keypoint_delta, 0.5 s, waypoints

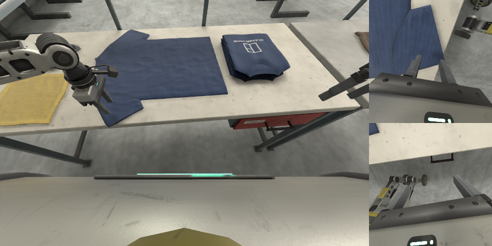R 454 277 239, -16 99 5, 97 15 18, 110. L -294 385 281, 0 100 0, 9 0 -100, 45. Base. Head 0 62. Camera 1257, 0 88 47, 100 0 0

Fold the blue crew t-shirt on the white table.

R431598594503484423436503548 L500500500 B500500500
